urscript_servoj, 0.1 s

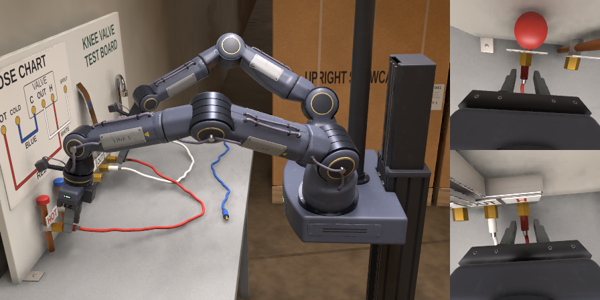R joints -3 59 16 63 -54 46 38, 707 -109 79, 45 0 -89, 0 -100 0, 36. L joints 15 59 19 44 -38 63 3, 707 320 83, 26 0 -97, 0 -100 0, 36. Torso joints 527. Base. Camera 202 1351 701, 10 -92 -38, -99 -10 -3
servoj([-0.0471, 1.0305, 0.2841, 1.1011, -0.9396, 0.7955, 0.6638]) # right
rq_move(171) # right
servoj([0.2686, 1.0369, 0.3378, 0.7745, -0.6691, 1.1005, 0.0497]) # left
rq_move(171) # left
set_torso([0.527])
set_base([0.000, 0.000, 0.0000])

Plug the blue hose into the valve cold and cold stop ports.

servoj([-0.0518, 1.0293, 0.2809, 1.0990, -0.9387, 0.8011, 0.6728]) # right
servoj([0.2709, 1.0317, 0.3384, 0.7796, -0.6680, 1.1012, 0.0492]) # left
